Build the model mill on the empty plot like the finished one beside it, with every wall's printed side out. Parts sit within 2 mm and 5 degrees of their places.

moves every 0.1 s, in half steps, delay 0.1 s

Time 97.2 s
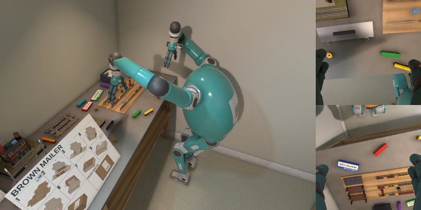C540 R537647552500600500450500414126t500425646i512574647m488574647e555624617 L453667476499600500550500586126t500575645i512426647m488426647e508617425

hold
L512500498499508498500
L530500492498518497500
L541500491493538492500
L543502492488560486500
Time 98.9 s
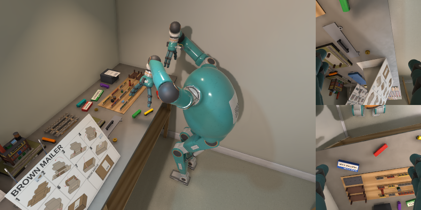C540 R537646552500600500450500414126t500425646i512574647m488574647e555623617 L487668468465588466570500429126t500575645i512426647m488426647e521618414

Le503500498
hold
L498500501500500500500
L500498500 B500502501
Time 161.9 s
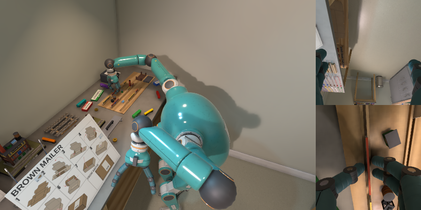C540 R432714548508600497591491460007t500488645i512511647m488511647e501652564 L487668336489588453597500477126t500575645i512426647m488426647e544618308

Rt500505500i500495500m500495500
Rt500505500i500495500m500495500
Rt500504498i500497498m500496498
Rt500514492i500489494m500488494
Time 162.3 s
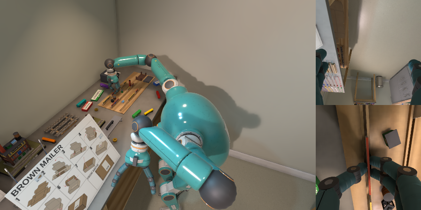C540 R432714548508600497591491460000t500491646i512508647m488508648e501651564 L487668336489588453597500477126t500575645i512426647m488426647e544618308

Rt500524485i500482490m500481489
Rt500526483i500480489m500479488
Rt500525484
Rm500480489
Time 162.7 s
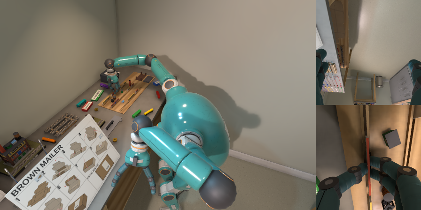C540 R432714548508600497591491460000t500493644i512507646m488507646e501652564 L487668336489588453597500477126t500575645i512426647m488426647e544618308

hold
hold
R500484500
R499464498
R496448489
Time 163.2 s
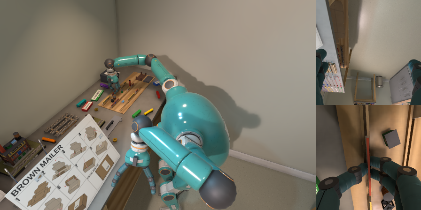C540 R432711548508600497591491460000t500493644i512507646m488507646e501651564 L486668336489588453597500477126t500575645i512426647m488426647e544618308

R491444475499496498500
R482456452499484498500
R474474434500472500500
R472486426500456500500
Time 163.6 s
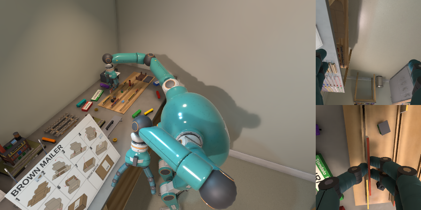C540 R429701540509600497594491468000t500493644i512507646m488507646e495651561 L487668336489588453597500477126t500575645i512426647m488426647e544618308

R472490426500442500500
R474492425499428498500e447506468
R474490425499416498500e449502462
R472490426500410500500
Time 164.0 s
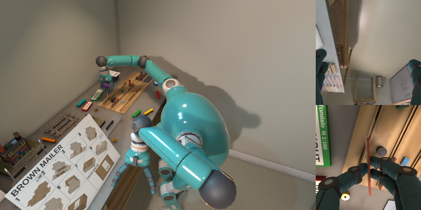C540 R423699524510600501598490515000t500493644i512507646m488507646e484652554 L487668336489588453597500477126t500575645i512426647m488426647e543618308

R472490426500408500500
R472492426500408500500e458492457
R475492427500408500500e462484457
R475490427500408500500e464490456
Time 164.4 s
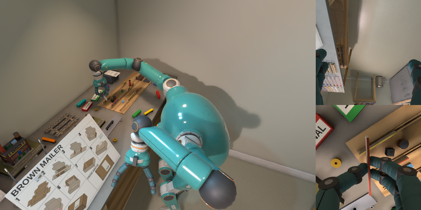C540 R417697508506600507566490574000t500493644i512507646m488507646e474651544 L486668336489588453597500477126t500575645i512426647m488426647e543618308

R472490426500408500500
R472490426500408500500
R475492427500408500500
R475492427500408500500
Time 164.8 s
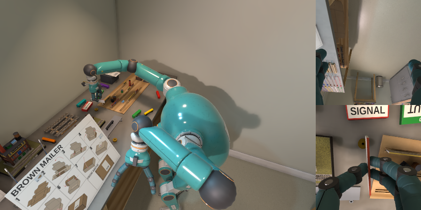C540 R412695492500599510503490599000t500493644i512507646m488507646e466651533 L486668336489588453597500477126t500575645i512426647m488426647e544619308

R475492427500408500500
R473494428500408500500
R473494428499410503500
R473496428498420501500
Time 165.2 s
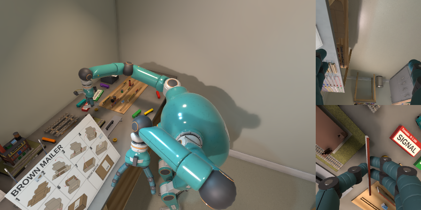C540 R406693475494599508439490578000t500493644i512507646m488507646e460651523 L487668336489588453597500477126t500575645i512426647m488426647e544619308

R473494428500432500500
R473498428501448502500
R474502430501462502500
R480512445500478500500
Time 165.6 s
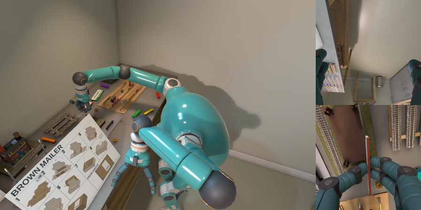C540 R400692459490599504410489542000t500493644i512507646m488507646e456651509 L487668336489588453597500477126t500575645i512426647m488426647e544619308

R488520466500490500500
R494516485
hold
R500502500498500501500
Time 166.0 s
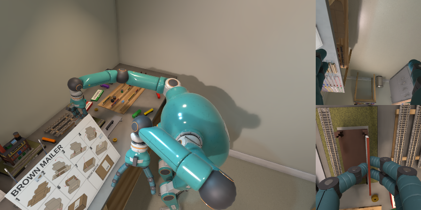C540 R398695453490599503407489535000t500493644i512507646m488507646e455652504 L486668336489588453597500477126t500575645i512426647m488426647e544619308

hold
hold
R500506500
R500512500500498500500
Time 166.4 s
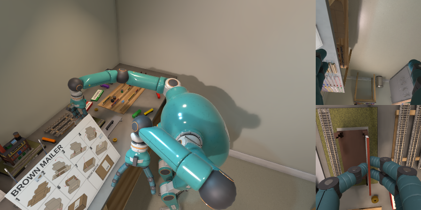C540 R398696453490599503407489535000t500493644i512507646m488507646e455652505 L487668336489588453597500477126t500575645i512426647m488426647e544619308

R500514500
R500512500
R500508500
hold
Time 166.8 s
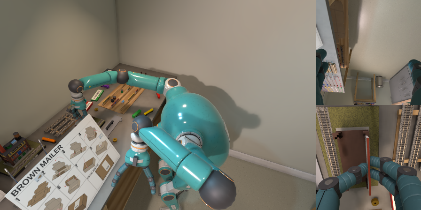C540 R398698453490599503407489534000t500493644i512507646m488507646e455654505 L487668336489588453597500477126t500575645i512426647m488426647e544619308

hold
hold
R500506500
R498514501
R498522501
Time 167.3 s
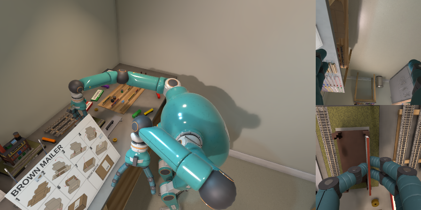C540 R398699453490599503407489535000t500493644i512507646m488507646e455654505 L487668336489588453597500477126t500575645i512426647m488426647e544619308

R500526500t500518490i500485493m500484492
R502520499t500506497i500495498m500494498
R500508500t500499500i500501500m500501500
Rt500498500i500502500m500502500
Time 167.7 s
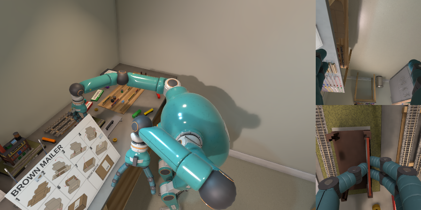C540 R398704453489599503407489535000t500492645i512507646m488507646e455656506 L487668336489588453597500477126t500575645i512426647m488426647e544619308

Rt500497500i500503500m500503500
Rt500496500i500504500m500504500
Rt500494500i500505500m500506500
hold
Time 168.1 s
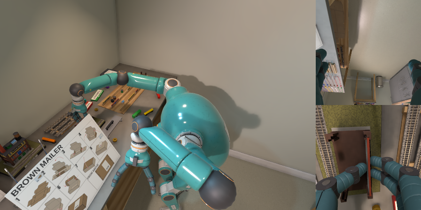C540 R398704453490599503407489535006t500488645i512511646m488511646e455656506 L487668336489588453597500477126t500575645i512426647m488426647e544619308

hold
hold
R500498500t500500501i500501501
R500482500
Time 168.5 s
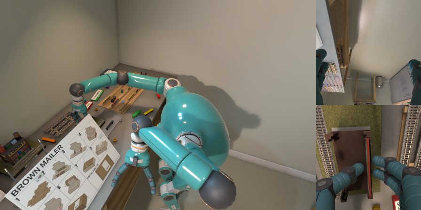C540 R398704453490599503407489535013t500484645i512514646m488515646e455656506 L487668336489588453597500477126t500575645i512426647m488426647e544619308

R502466503
R513458527502502499500
R527462556502506499500
R542474587499512498500
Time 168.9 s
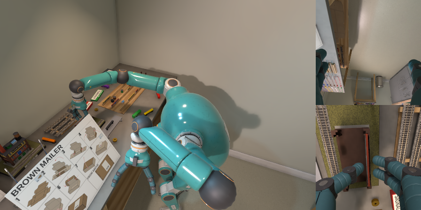C540 R399697457490599503407489536013t500484646i512515647m488515646e456652511 L487668335489588453597500477126t500575645i512426647m488426647e544619308

R552492609499518498500t500496500i500504500m500504500
R557500622498528497500
R559500621498536497500t500496500
R557502617500540496500e568486597
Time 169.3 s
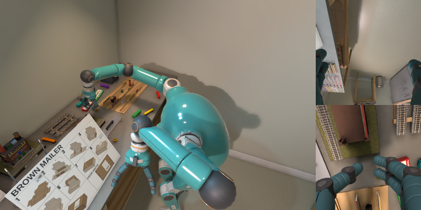C540 R411695481491600504414491551020t500481646i512518647m488518646e467652536 L486668336489588453597500477126t500575645i512426647m488426647e544619308

R557502617500542496500e572488588
R558500619498544497500e581490583
R559502621497544495500e586488576
R555500618498544497500
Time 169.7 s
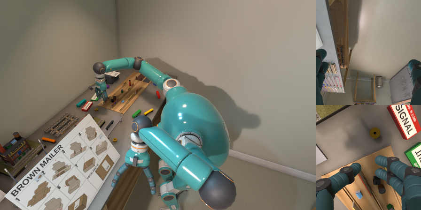C540 R423695507495600505435493576022t500480646i512519647m488519647e485649554 L486668336489588453597500477126t500575645i512426647m488426647e544619308

R556504620498544497500
R559502621496544497500
R557500617496542497500
R556500620497542499500
